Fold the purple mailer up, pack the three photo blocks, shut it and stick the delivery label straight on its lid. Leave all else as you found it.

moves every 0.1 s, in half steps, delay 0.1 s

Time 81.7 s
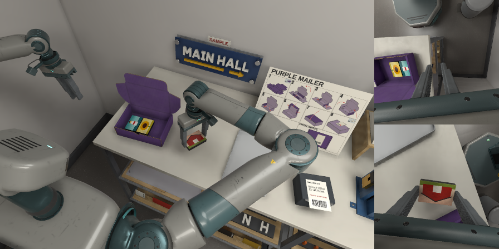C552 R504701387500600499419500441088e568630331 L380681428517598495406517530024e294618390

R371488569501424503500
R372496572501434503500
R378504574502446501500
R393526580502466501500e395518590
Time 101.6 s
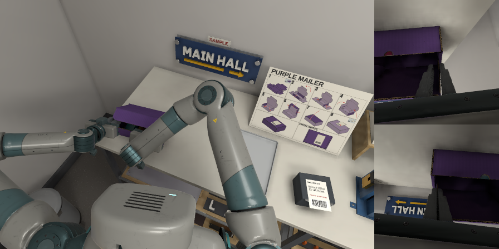C552 R471705407527550582406495534002e520622368 L423706421523551583403505524016e333645334

L491500468
L476498458495500502500
L456496459488500504500
L446488474486510509500
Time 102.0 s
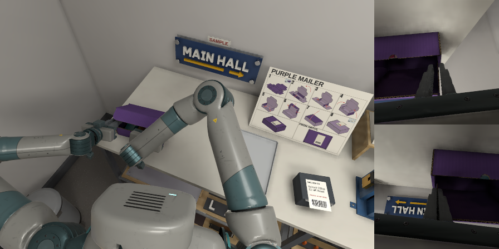C552 R471705407527550582406495534002e520622368 L420706416523553582403504524016e330646330

L450476491486524514500
L455464506488534515500
L459458512490538515500e484466448
L470460512487540516500e494464472
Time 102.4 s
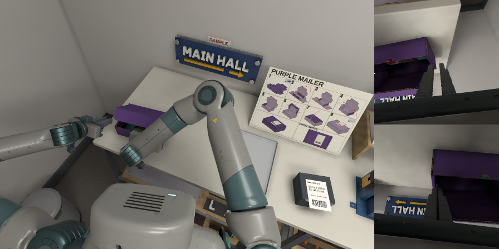C552 R471705407527550582406495534002e520622368 L410702414530562573408499538016e324643317

L486464509484542519500e504468500
L498468506480542522500e513470522
L505466504477546525500e525472546
L511458504474554528500e536464566
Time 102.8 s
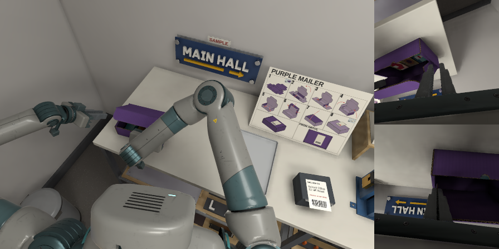C552 R471705407527550582406495534002e520622368 L406696417538573557421494561016e324637315

L517454505470562531500e552452585
L525450503467566534500
L532454500466568536540
L546460497464570535540
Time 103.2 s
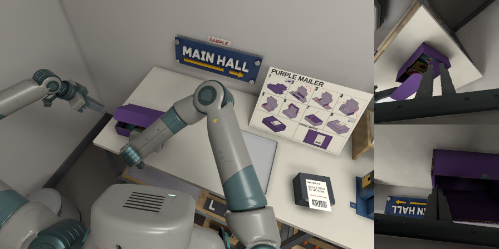C552 R471705407527550582406495534002e520622368 L409688418538589527451495587017e332629328

L564472491464570537540
L584486484466570538533e646446625
L597500478466570538500e661456620
L602506476466568538500e673472612
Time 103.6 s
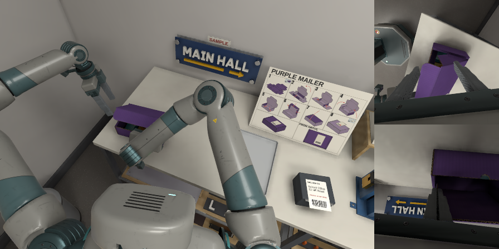C552 R471705407527550582406495534002e520622367 L421683416521598492493509599089e354618350

L602518476469562535500e669492599
L598540476476548527500e643512578
L582554479487530516500e603522556
L549548485494514509500
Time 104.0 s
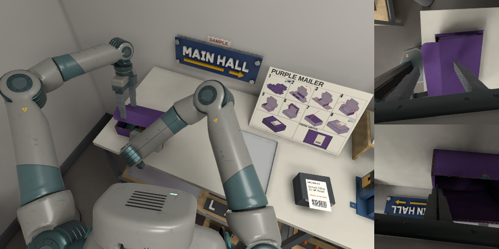C552 R471705407527550582406495534002e519622367 L439688412494596472525529593089e383614367

R501506496496502500514 L520530493
hold
R498502488
R496500473 L501504496
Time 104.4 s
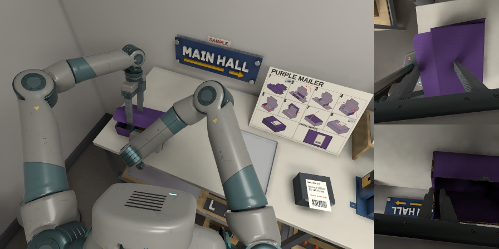C552 R471706406528551581406495535016e519623368 L443693411491595471527530591089e390617371

R497500454496500500500
R512498442490500503500e507492498
R534494447479498509500e549472500
R560492468468494522500e624458506 L501500496
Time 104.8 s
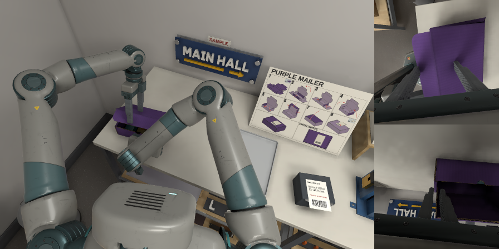C552 R471706398527555579406496535016e519622367 L443694411491595471527530591089e390617371

R577492490457488532500e694464506
R577492524452484539500
R566494556450482540500
R554496586449482542500
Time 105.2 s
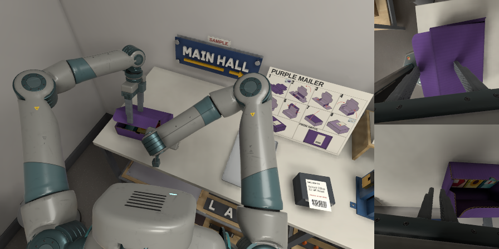C552 R483705398509577563406486530016e547616368 L443694411491595471527530591089e390617371

R549494605447482546500
R539496614449482547540
R523500617454482546540
R503506611457484543540
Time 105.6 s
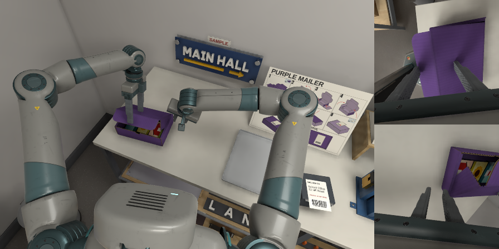C552 R491705417480592534408470527046e581625364 L443694411491595471527530591089e389617371

R481512596464486537500
R462518584469488531500
R452522573473490526500
R438524564477492521500e384566538
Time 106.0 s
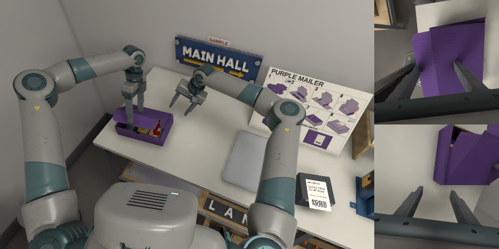C552 R488707435458590509414457528070e579642367 L443694411491595471527530591089e389617371

R428526556483494517500e369550532
R418528549489496513500
R409530539495498507500
R402530530
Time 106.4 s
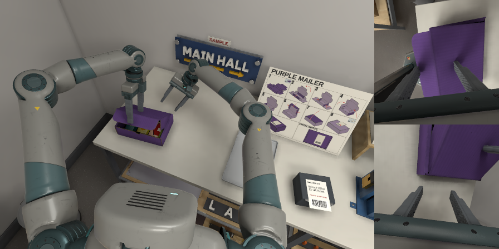C552 R475712445448585497418451530070e558652374 L443694411491595471527530591089e389617371

R403532515
R418534500
R442530490
R470518488
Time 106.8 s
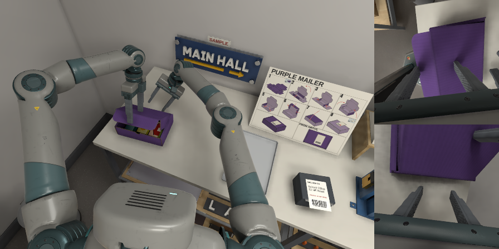C552 R459719449448585496418451530070e534657374 L443694411491595471528530591089e389617371

hold
R500498496500500500500
hold
hold
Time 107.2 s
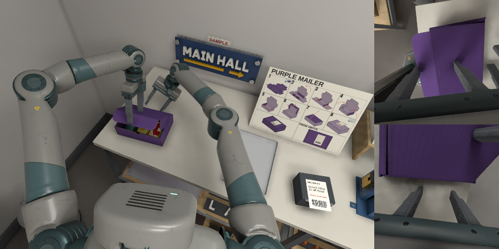C552 R456720448448585497418451530070e531659374 L443694411491595471527530591089e389617371

hold
R501498481 L501504498508502497500
R497500469 L500508500519502495500
R498500467e540496501 L502516501534500490500
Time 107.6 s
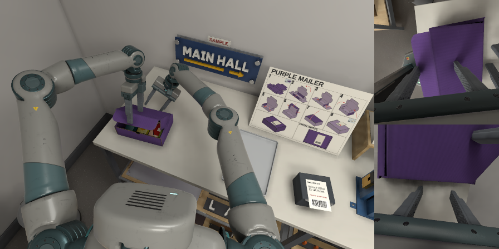C552 R456720447448585497418451530070e531659374 L443694412492596474528527592089e389617370

R499498476 L501520503544500487493
L500522504552500484500
L502522505552500484492
L506518507547500484500e439502463
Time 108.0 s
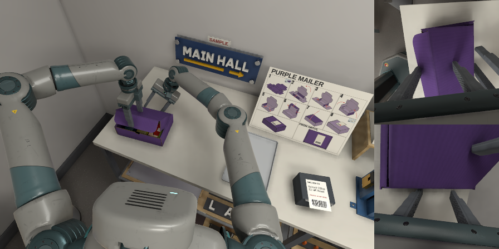C552 R455720443448585497418451530070e538657375 L443698412500600501529499596075e376614365

L506516507542500487490e452504468
R501498496 L506514507534500490500e464508477
L505512504527500491490e472510484
L504514501520500493500
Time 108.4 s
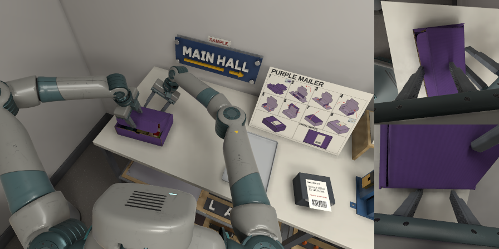C552 R455721444448585497418451530070e538658375 L443701414508596526528473592056e366614358

L501518496515500495493
L500520494510500497495
L500524489503500499497
L500522489490500503500
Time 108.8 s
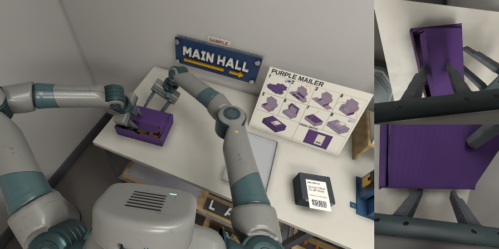C552 R455721443448585497418451530070e538658375 L443704413511593535527463589051e362616356

L500522489481500505500
L498520488473500509500
L498520488470500510500
L496520483473500509500
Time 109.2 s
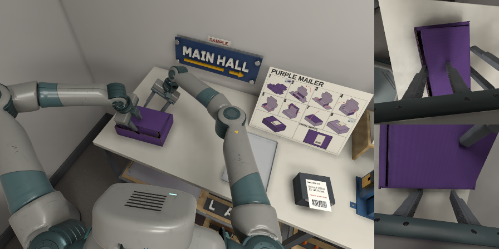C552 R455721443448585497418451530070e538658375 L443707412508597525528474592048e364617358

L496518477478500506508
L494520476490500503500
L495522479500500500520e497506501
L498524484504500500500
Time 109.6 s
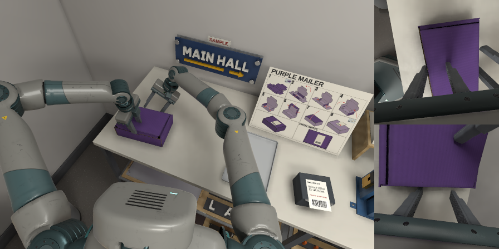C552 R455721444448585497418451530070e538658375 L442711409505599516529483594047e367619361

L499522491504500500525
L500524494
L500530494
L500532496
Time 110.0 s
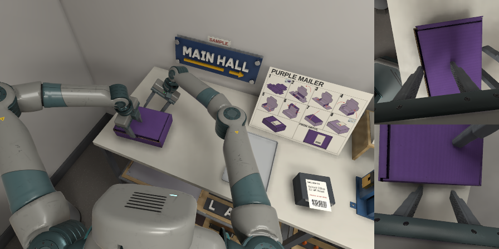C552 R455720443448585497418451530070e538658375 L442712408505598519529480594071e366618360

L500534496
hold
hold
hold
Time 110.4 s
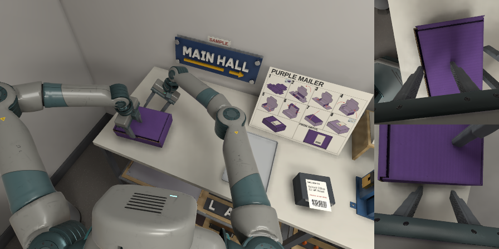C552 R455720443448585497418451530070e537658374 L442712408505598518529481594070e366618360

hold
R503500503
hold
hold
